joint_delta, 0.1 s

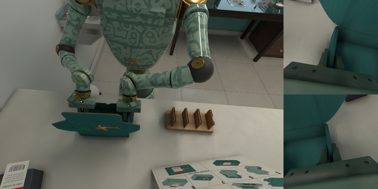R joints 32 28 -46 107 39 -92 64, 526 -151 39, 61 4 -79, 20 -97 10, 13. L joints 85 15 -118 103 61 -92 146, 486 63 26, 59 10 -80, 18 -98 1, 19. Torso joints 346. Base. Camera 759 158 682, -57 -8 -82, -21 98 5

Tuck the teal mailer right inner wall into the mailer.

R492511514497519544495494 L490494491493482491516500 B500500500
